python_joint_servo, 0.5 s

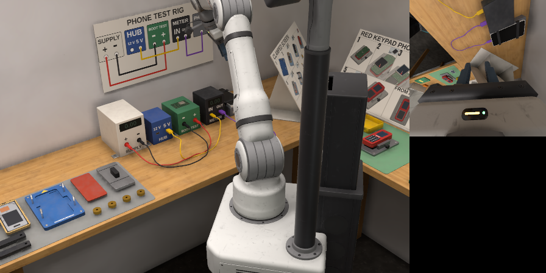R joints 63 31 75 -21 74 -87, 272 -575 291, -29 -18 -94, 50 -86 1, 33. Torso joints 450. Base. Camera -111 1157 976, 23 -84 -50, -97 -24 -4
arm.servo_j([1.095, 0.535, 1.305, -0.360, 1.294, -1.524])
arm.gripper.move(0.033)
torso.move(0.450)
base.move(0.000, 0.000, 0.000)

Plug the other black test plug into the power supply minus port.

arm.servo_j([1.210, 0.705, 1.061, -0.617, 1.231, -2.133])
